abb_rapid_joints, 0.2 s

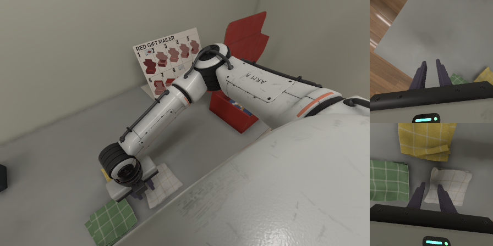R joints 83 12 -113 106 76 -70 95, 338 -22 22, 1 -3 -100, 6 -100 3, 38. L joints 86 83 -94 130 80 -81 -79, 347 341 143, 9 0 -100, 80 -60 7, 28. Torso joints 396. Base. Head -36 50. Camera 132 -45 580, 52 -38 -77, -59 -81 0
T_ROB_R: MoveAbsJ [83.2,12.5,-113.4,106.1,75.6,-70.4,94.6], vmax, fine, tool0;
T_ROB_R: g_MoveTo 37.8;
T_ROB_L: MoveAbsJ [85.5,82.8,-93.8,130.0,80.2,-80.8,-79.0], vmax, fine, tool0;
T_ROB_L: g_MoveTo 28.0;
Set_torso [395.6];
Set_base [0.0,0.0,0.0];
Set_head [-36.0,50.1];

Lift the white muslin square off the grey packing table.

T_ROB_R: MoveAbsJ [83.4,13.4,-113.5,106.9,75.5,-70.3,94.3], vmax, fine, tool0;
Set_base [-0.1,0.0,0.0];
